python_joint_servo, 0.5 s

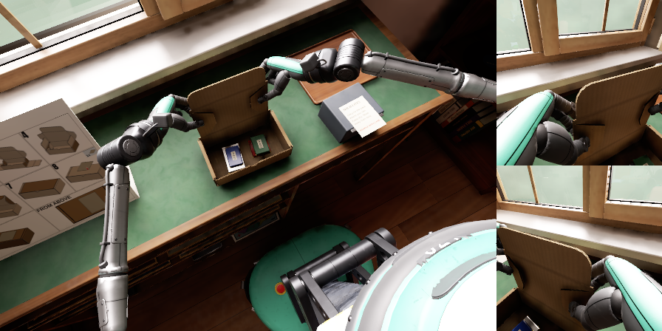R joints 41 37 -56 95 50 -36 50, 533 -8 916, -2 63 -78, 99 14 8, 4, tips 15 37 123, 23 59 124, 3 54 124, -10 43 56, -22 41 51. L joints 28 42 -30 89 81 -46 8, 544 151 918, -6 -63 -77, -97 21 -9, 3, tips 15 -36 123, 23 -57 124, 4 -53 125, -10 -43 56, -22 -42 51. Torso joints 326. Base. Camera 176 174 1476, 34 -12 -93, -45 -89 -5
right.servo_j([0.716, 0.640, -0.974, 1.664, 0.880, -0.624, 0.871])
right.gripper.move(0.004)
right.move_thumb(0.015, 0.037, 0.123)
right.move_index(0.023, 0.059, 0.124)
right.move_middle(0.003, 0.054, 0.124)
right.move_ring(-0.010, 0.043, 0.056)
right.move_little(-0.022, 0.041, 0.051)
left.servo_j([0.487, 0.736, -0.526, 1.558, 1.409, -0.799, 0.145])
left.gripper.move(0.003)
left.move_thumb(0.015, -0.036, 0.123)
left.move_index(0.023, -0.057, 0.124)
left.move_middle(0.004, -0.053, 0.125)
left.move_ring(-0.010, -0.043, 0.056)
left.move_little(-0.022, -0.042, 0.051)
torso.move(0.326)
base.move(0.000, 0.000, 0.000)

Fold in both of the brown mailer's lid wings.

right.servo_j([0.715, 0.639, -0.975, 1.662, 0.880, -0.623, 0.870])
right.gripper.move(0.034)
right.move_thumb(0.015, 0.021, 0.124)
right.move_index(0.024, 0.074, 0.125)
right.move_middle(0.004, 0.069, 0.125)
right.move_ring(-0.010, 0.040, 0.062)
right.move_little(-0.021, 0.039, 0.056)
left.servo_j([0.488, 0.735, -0.527, 1.558, 1.408, -0.799, 0.146])
left.gripper.move(0.035)
left.move_thumb(0.015, -0.022, 0.124)
left.move_index(0.023, -0.075, 0.125)
left.move_middle(0.005, -0.070, 0.125)
left.move_ring(-0.010, -0.042, 0.060)
left.move_little(-0.022, -0.041, 0.055)
